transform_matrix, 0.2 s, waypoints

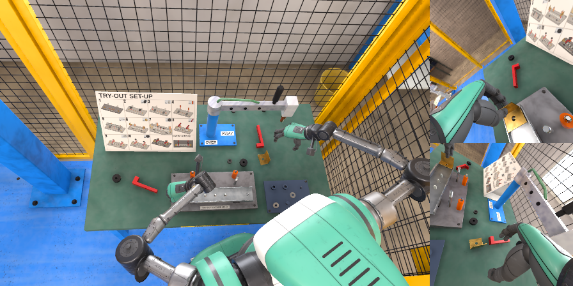R 411 -332 168, 0 0 -100, 82 58 0, 73, tips 15 3 125, 23 91 126, 6 91 126, -10 40 66, -21 39 59. L 411 178 108, 2 -1 -100, -38 -93 0, 0, tips 15 -41 124, 24 -53 125, 7 -54 125, -10 -43 56, -22 -42 51. Base. Camera 54 286 1336, 37 -26 -89, -43 -90 8
right matrix: -0.576 0.817 0.000 0.411 0.817 0.576 0.002 -0.332 0.002 0.001 -1.000 0.168; gripper: 0.073; thumb: 0.015 0.003 0.125; index: 0.023 0.091 0.126; middle: 0.006 0.091 0.126; ring: -0.010 0.040 0.066; little: -0.021 0.039 0.059
left matrix: 0.926 -0.376 0.024 0.411 -0.376 -0.927 -0.010 0.178 0.026 0.000 -1.000 0.108; gripper: 0.000; thumb: 0.015 -0.041 0.124; index: 0.024 -0.053 0.125; middle: 0.007 -0.054 0.125; ring: -0.010 -0.043 0.056; little: -0.022 -0.042 0.051
base: 0.000 0.000 0.000

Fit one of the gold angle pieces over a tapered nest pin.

right matrix: -0.576 0.817 0.000 0.411 0.817 0.576 0.002 -0.332 0.001 0.001 -1.000 0.168; thumb: 0.016 0.004 0.125; little: -0.021 0.040 0.059
left matrix: 0.926 -0.376 0.024 0.411 -0.375 -0.927 -0.010 0.178 0.026 0.000 -1.000 0.106; thumb: 0.016 -0.052 0.120; index: 0.022 -0.048 0.123; middle: 0.006 -0.048 0.122; little: -0.021 -0.041 0.051
